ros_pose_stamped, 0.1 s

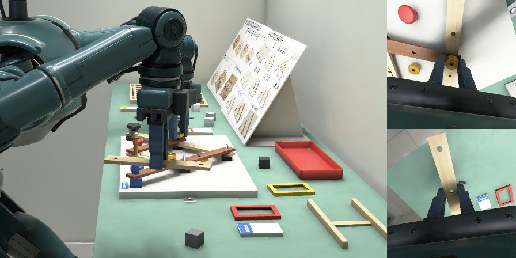R 307 -412 139, -1 -1 -100, 25 97 -1, 24. L 381 123 40, 0 0 -100, 75 66 0, 25. Base. Camera 260 -1401 442, 10 96 -25, 100 -10 2
right_pose: {position: {x: 0.3073, y: -0.4116, z: 0.1386}, orientation: {x: -0.128, y: -0.992, z: 0.004, w: 0.004}}
right_gripper: {position: 0.0245}
left_pose: {position: {x: 0.3807, y: 0.1226, z: 0.0403}, orientation: {x: 0.415, y: 0.910, z: -0.002, w: 0.001}}
left_gripper: {position: 0.0247}
base: {forward: 0.0000, left: 0.0000, turn_left: 0.000}

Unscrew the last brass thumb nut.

right_pose: {position: {x: 0.3074, y: -0.4115, z: 0.1391}, orientation: {x: -0.128, y: -0.992, z: 0.004, w: 0.003}}
right_gripper: {position: 0.0186}
left_pose: {position: {x: 0.3800, y: 0.1233, z: 0.0413}, orientation: {x: 0.177, y: 0.984, z: -0.001, w: -0.001}}
left_gripper: {position: 0.0119}
base: {forward: 0.0001, left: 0.0000, turn_left: 0.000}
